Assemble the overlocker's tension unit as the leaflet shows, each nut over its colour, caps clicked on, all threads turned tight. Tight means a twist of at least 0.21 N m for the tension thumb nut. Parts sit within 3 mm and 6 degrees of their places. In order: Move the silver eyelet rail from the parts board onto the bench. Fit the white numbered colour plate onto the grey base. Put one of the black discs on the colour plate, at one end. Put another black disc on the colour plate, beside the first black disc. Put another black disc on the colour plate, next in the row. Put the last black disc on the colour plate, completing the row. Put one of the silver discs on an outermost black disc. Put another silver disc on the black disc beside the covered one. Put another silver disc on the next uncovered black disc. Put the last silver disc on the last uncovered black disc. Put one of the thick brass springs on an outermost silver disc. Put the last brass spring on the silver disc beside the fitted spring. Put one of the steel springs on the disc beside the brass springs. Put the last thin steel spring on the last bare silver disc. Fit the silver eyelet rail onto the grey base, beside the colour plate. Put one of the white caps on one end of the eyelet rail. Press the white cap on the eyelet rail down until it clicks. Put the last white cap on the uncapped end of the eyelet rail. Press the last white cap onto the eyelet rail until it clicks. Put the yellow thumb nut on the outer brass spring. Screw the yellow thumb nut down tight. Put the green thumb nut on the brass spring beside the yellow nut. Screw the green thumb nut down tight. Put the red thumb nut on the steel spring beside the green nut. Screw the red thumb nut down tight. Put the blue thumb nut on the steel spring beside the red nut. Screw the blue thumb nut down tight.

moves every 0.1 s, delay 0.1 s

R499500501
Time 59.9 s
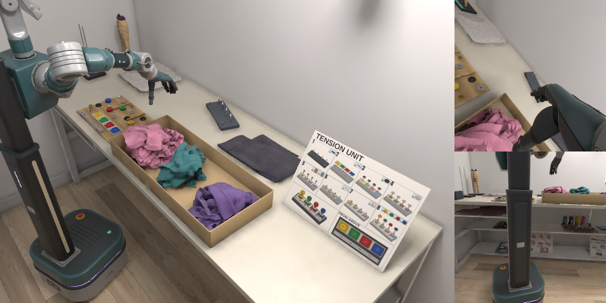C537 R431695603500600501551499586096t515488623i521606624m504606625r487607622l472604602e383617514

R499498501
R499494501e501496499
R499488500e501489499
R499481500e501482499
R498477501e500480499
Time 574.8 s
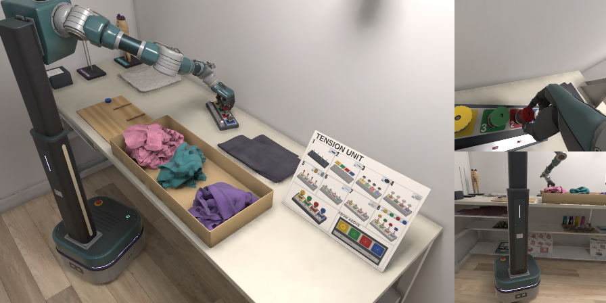C537 R500740657500600500597500475014t512526624i515566625m506545563r490543556l478542551e443654596

R499499500
hold
Rt511534486i502470487
hold
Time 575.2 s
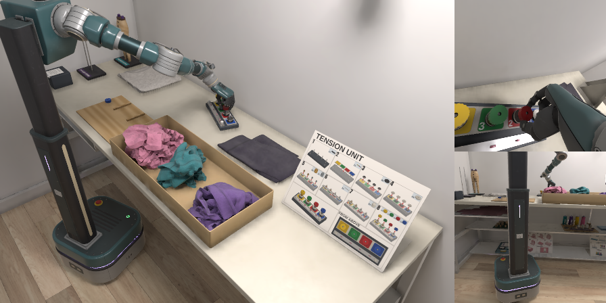C537 R500740656500600499598500480014t518526624i520566625m506545563r490543556l478542551e443653594

R499499503500503499500
R498499501500510499500t512533487i505474490
R498499501501514500500t512531488i504475491
R498499501501511500500t513530489i504476491
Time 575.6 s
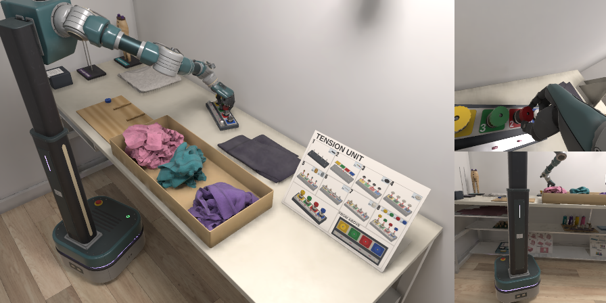C537 R500740657501600499596499473014t515527624i516566625m506545563r490543556l478542551e443654596

Ri503475490
Rt513528489i504476491
Rt513528490
Rt508517495i501485496
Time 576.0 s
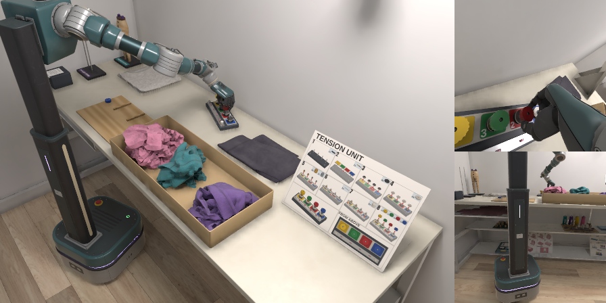C537 R500740657500600500594500467014t515526624i515566625m506545563r490543556l478542551e443655597

Rt501503500i500497500
R499499500t500499500i500501500
Rt501499500i501501500
Rt501499500i501502500
Rt501498500i501502500
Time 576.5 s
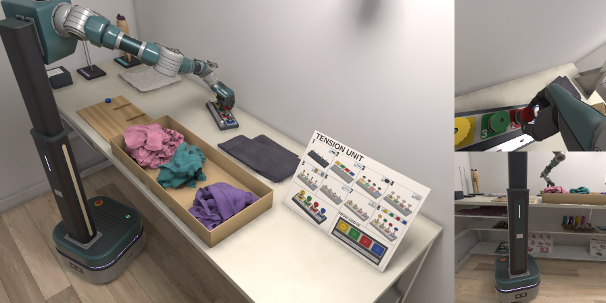C537 R500740657500600500594500467019t515524625i516570626m506545563r490543556l478542551e443655597

Rt501498500i500502500
hold
Rt500499500i499499500m500499504r500498504l500499503
Ri500499500m500499506
R498495500t500496500i500504500m500500507r500498507l501498506
R496486500t500495500i500506500m500500506r500500504l500499504
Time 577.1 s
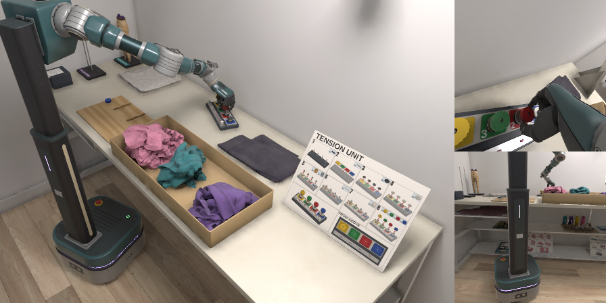C537 R500740657500600500594500466020t515522624i515570626m506544567r490541559l478541553e443655597

R491478502500499500500t500496500m500500505r500500504l500500503
R480476505500496500500m500499504r500500502l500500502
R468480508500494500500r500500502
R456488510500491500500m500500501r500500502
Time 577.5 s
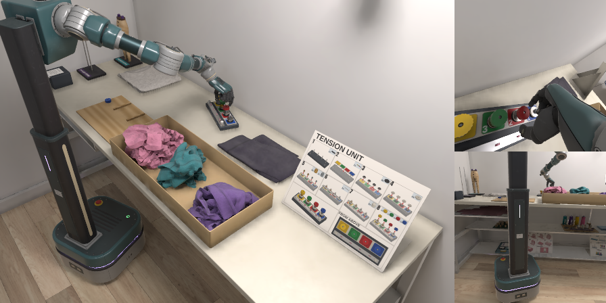C537 R495732658501600500595499470027t515518624i515576626m506543573r490541564l478540558e444651592

R449494513500489500500l501500501e501495493
R445498513499489500500r500499501
R445499514500489501500
R444500514500488501500l500499501
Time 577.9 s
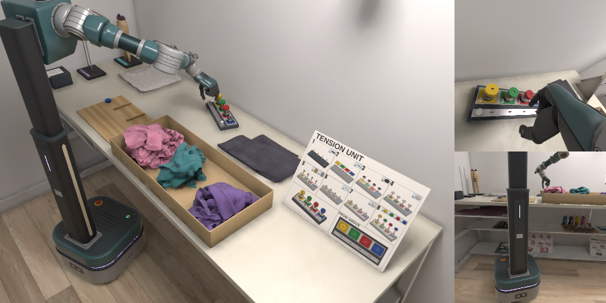C537 R475729663501600500599499484027t515517624i515576626m506543574r490541566l479540559e444650590

R445500514500488501500
R445500514500489500500
R446500513500489500500e497510510
R445500514500488500500
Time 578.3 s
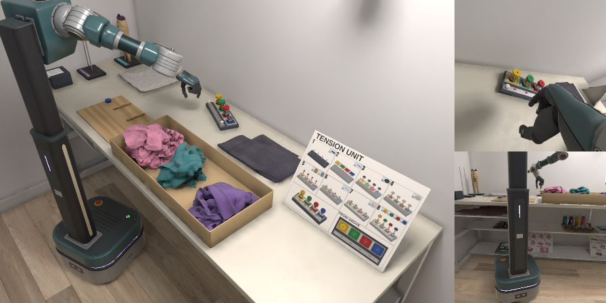C537 R452730669501600500600499500027t515517624i515576626m506543574r490540566l479539560e443654593

R446499514500488501500
R445500513500489501500
R445500513500489500500
R445500514500488500500e491517522
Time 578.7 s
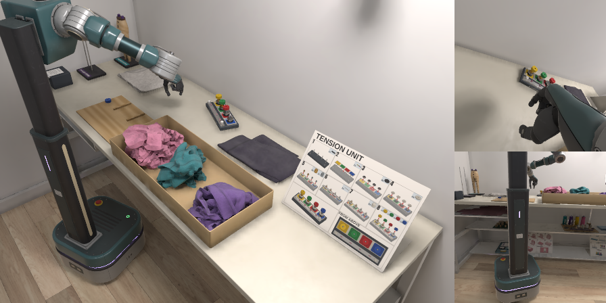C537 R430729675501600500599499516027t515517624i515576626m506543574r490540566l479539560e440662599

R445500515500488500500e490517524
R446501515500489500500e488518525
R445503513500489501500e484521525
R445505513500488501500e482521526
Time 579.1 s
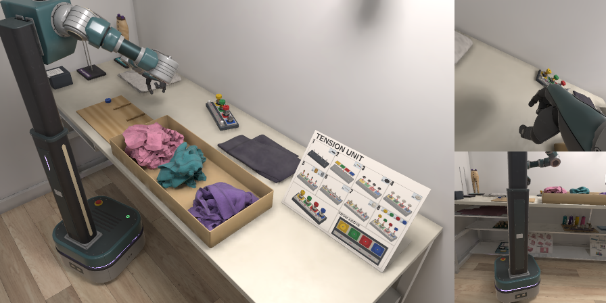C537 R408730681501600500595499532027t515517624i515576626m506543574r490540566l479539560e434669610

R446507513500488500500e480520527
R447508514500489500500e477520528
R446509514500489500500e475519527
R446509513500489500500e473518527
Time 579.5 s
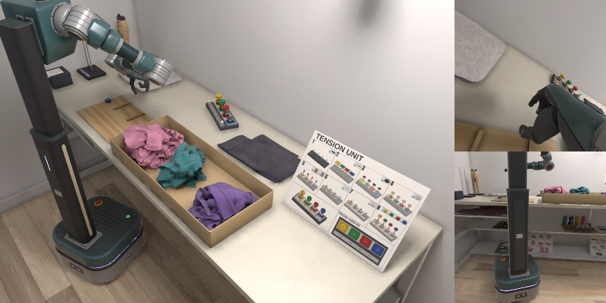C537 R387733687500600500588500547027t515517624i515576626m506543574r490540566l479539560e425678621

R446509513500488500500e472516527
R446509513500488501500e471514526
R446509513500488501500e469513526
R447509513500489500500e468511525
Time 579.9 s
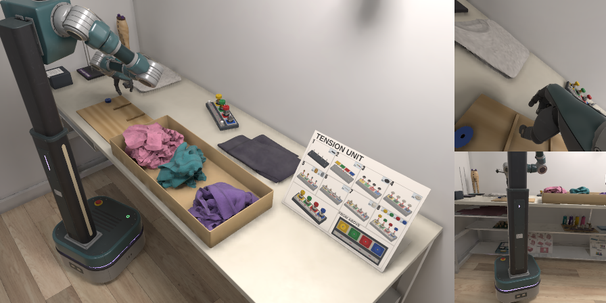C537 R365737692500600500579500561027t515517624i515576626m506543574r490540566l479539560e412684632

R450511513500490500500e468510522
R457514511500491500500e472508517
R468517508500493501500e478507511
R481516504e487505504
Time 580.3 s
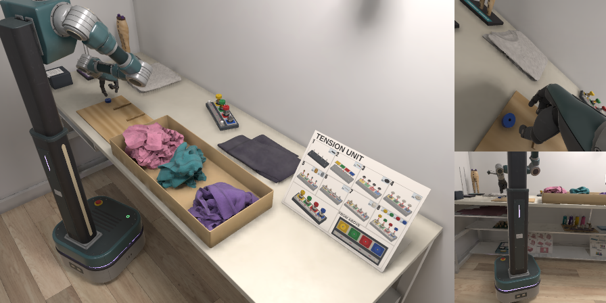C537 R346742697501600499570500572027t515517624i515576626m506543574r490540566l479539560e400688640

R492512501
R497507499501500500500
hold
hold
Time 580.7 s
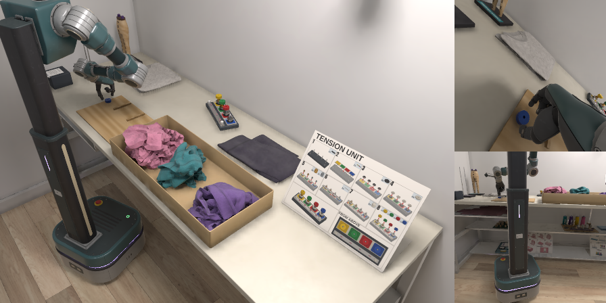C537 R343746698500600500568500573027t515517624i515576626m506543574r490540566l479539560e398689640

hold
hold
hold
R500500501
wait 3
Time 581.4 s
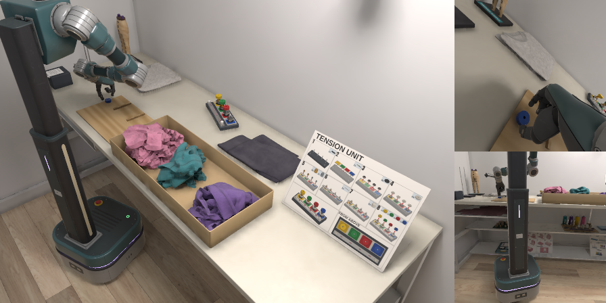C537 R343746698500600500569500573027t515517624i515576626m506543574r490540566l479539560e399689640

R499506498
R499512497
R499515498
R499513499
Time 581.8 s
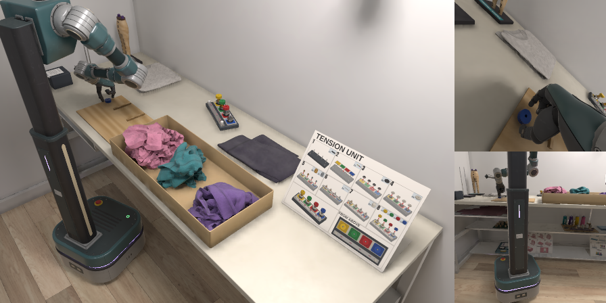C537 R343750698500600500569500573027t515517624i515576626m506543574r490540566l479539560e398690639

R499508499
hold
hold
Rt500503500i500497500
Rt500509500i500491500
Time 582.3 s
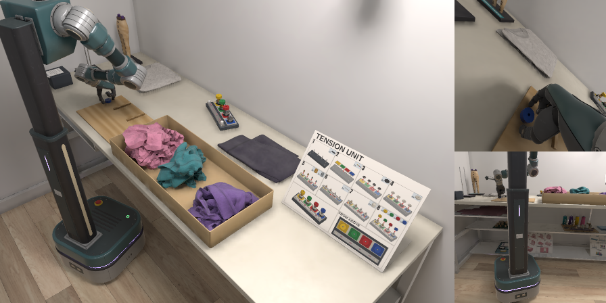C537 R343752698500600501569500573027t515518624i515576625m506543574r490540566l479539560e397690638

Rt500502500i500498500
Rt500507499i501491499m500500499r500500499l500500499
Rt501514497i502484497m500500497r500500497l501500497
Rt501519495i502479495
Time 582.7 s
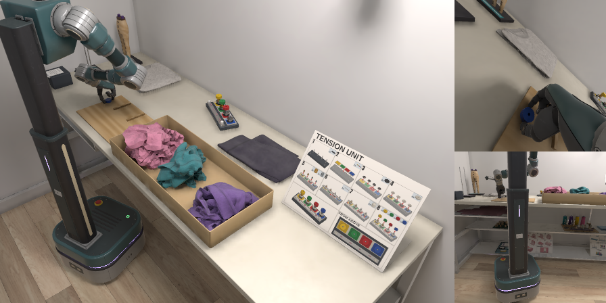C537 R343752698500600501569500573015t515526624i515569625m506543573r490540565l479539559e397690638

Rm500500497r500500497l501501497
Rt501517496i502482495m500500497r500500497l501501497
Rt501516496m500500497
Rm500500497r500500497l500500498
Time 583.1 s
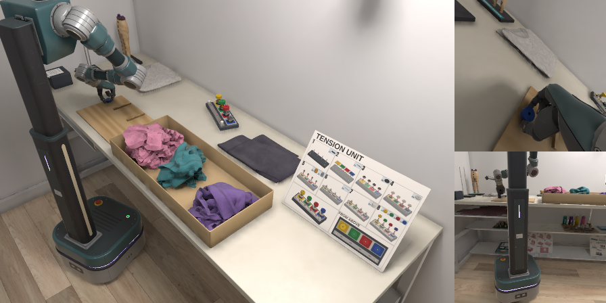C537 R343752698500600501569500573014t515527624i515568625m507544569r490540561l479540555e397690638

Rm500500497r500500497l500500498
hold
Rm500500497r500501498l500501498
R499499499
